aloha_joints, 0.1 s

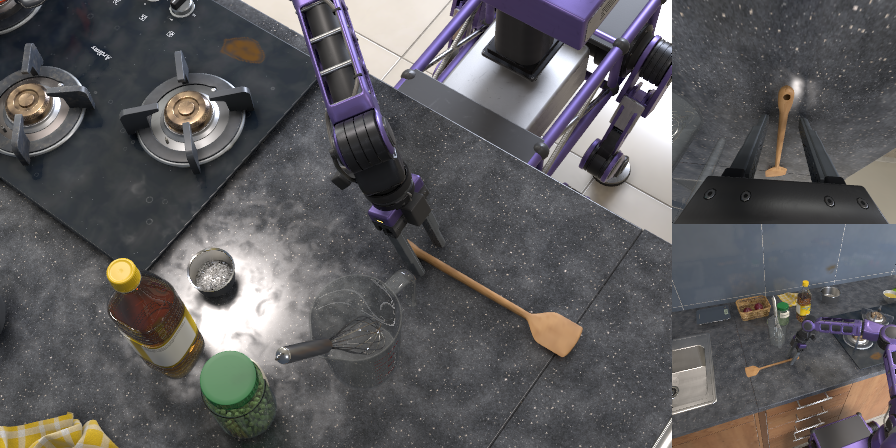R joints -149 -72 -100 87 -56 64 -45, 568 200 885, 0 38 -92, -100 -5 -2, 44. Torso joints 62. Camera 1082 600 2243, -31 -35 -88, -61 79 -10
[-2.593, -1.248, -1.747, 1.525, -0.973, 1.117, -0.781, 0.55, 0.062]

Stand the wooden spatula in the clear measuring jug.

[-2.593, -1.245, -1.748, 1.525, -0.972, 1.115, -0.772, 0.49, 0.062]
